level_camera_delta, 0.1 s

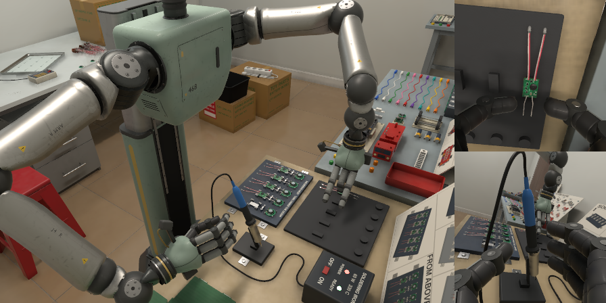R -37 588 544, 75 -10 65, 56 -42 -71, 38, tips 0 -29 145, 23 27 146, 0 27 146, -23 27 147. L 329 676 766, -1 100 -3, 57 3 82, 27, tips 0 23 129, 23 -103 129, 0 -21 130, -23 -103 129. Base. Camera 711, -2 57 82, 100 4 0

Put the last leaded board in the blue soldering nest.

R500500500500500500501t500500500i500501500m500500500r500500500 L500506500500501500499t500499499i500500500m500500500r500500500 B500500500
